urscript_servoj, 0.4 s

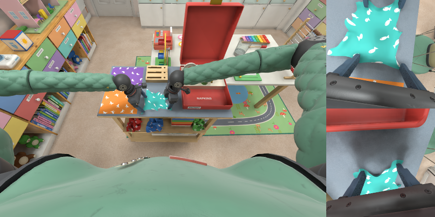R joints 79 37 -111 120 69 -59 -12, 556 -31 775, -4 20 -98, -99 -17 0, 77. L joints 69 54 -103 124 -108 50 -24, 544 123 776, -3 -41 -91, -100 8 0, 100. Torso joints 711. Base. Head 0 60. Camera 125 1 1453, 49 0 -87, 0 -100 0
servoj([1.3742, 0.6445, -1.9438, 2.0926, 1.2115, -1.0341, -0.2148]) # right
rq_move(77) # right
servoj([1.2066, 0.9386, -1.7900, 2.1562, -1.8807, 0.8810, -0.4155]) # left
rq_move(23) # left
set_torso([0.711])
set_base([0.000, 0.000, 0.0000])
set_head([-0.0002, 1.0513])

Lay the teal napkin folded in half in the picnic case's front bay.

servoj([1.3675, 0.6570, -1.9493, 2.0974, 1.1919, -1.0451, -0.1792]) # right
rq_move(67) # right
servoj([1.2057, 0.9373, -1.7963, 2.1498, -1.9027, 0.9018, -0.3917]) # left
rq_move(16) # left
set_torso([0.709])
set_base([0.000, 0.000, 0.0002])
